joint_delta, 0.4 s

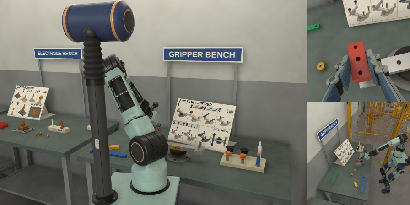R joints -54 39 -47 114 147 3 72, 651 87 1019, 70 -15 -70, -23 -97 -2, 31. Torso joints 403. Base. Camera -858 -206 1581, 95 19 -25, 19 -98 -3

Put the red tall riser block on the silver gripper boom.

R502504503500500501501489 B500500500
